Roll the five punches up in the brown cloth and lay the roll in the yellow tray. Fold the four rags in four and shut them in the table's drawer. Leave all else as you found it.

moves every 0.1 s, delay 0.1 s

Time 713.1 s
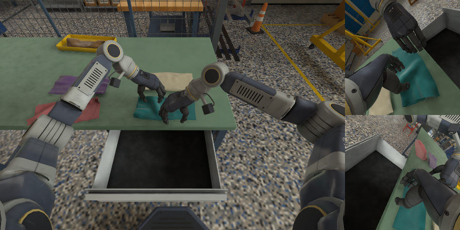C552 R502620338499600499400499499044t515517624i521576625m504577626r487576622l472579609e595576303 L479618363502600500400502499044t515482624i521424625m504423626r487423622l472421609e417589303 E500552

R497501503 L505502501
R496501502 L505502501
R496501502 L504501502
R497501502 L504501502
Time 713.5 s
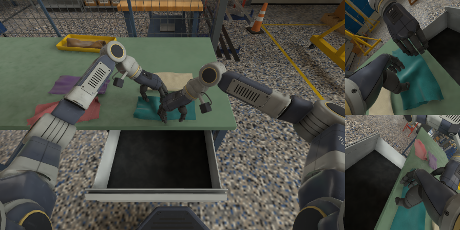C552 R500620339499600499400499499044t515517624i521576625m504577626r487576622l472579609e593576304 L481619364502600500400502499044t515482624i521424625m504423626r487423622l472421609e418589303 E500552

R497501502 L504501501
R497501502 L505502501
R497501503 L505502501
R497501503 L504502501
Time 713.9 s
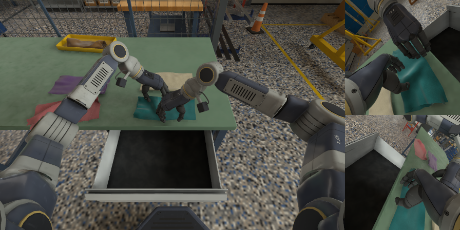C552 R499621341499600499400499499044t515517624i521576625m504577626r487576622l472579609e591577305 L483620365502600500400502499044t515482624i521424625m504423626r487423622l472421609e420589304 E500552

R497501502 L504501501
R497501502501500500500 L504501501
R497501502 L505501502
R497501502 L505502502
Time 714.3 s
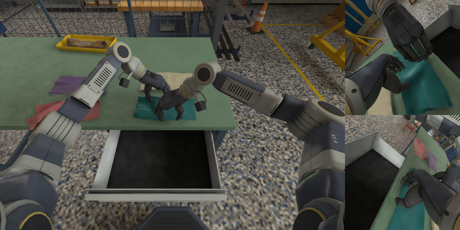C552 R498622343499600500400499499044t515517624i521576625m504577626r487576622l472579609e590577306 L485621367502600500400502499044t515482624i521424625m504423626r487423622l472421609e422589305 E500552

R497501503 L504502501
R496501503e496497503 L504502501
R496501502 L504502501
R497501502 L504501501500501500500
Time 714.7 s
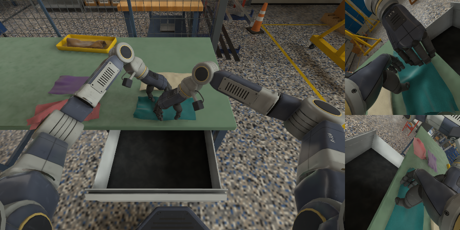C552 R496623344499600500400499499044t515517624i521576625m504577626r487576622l472579609e588576307 L487622368502600500400502499044t515482624i521424625m504423626r487423622l472421609e423589306 E500552

R497501502 L504501501
R497501502 L504501501
R497501502 L504501501
R497501502 L504501501
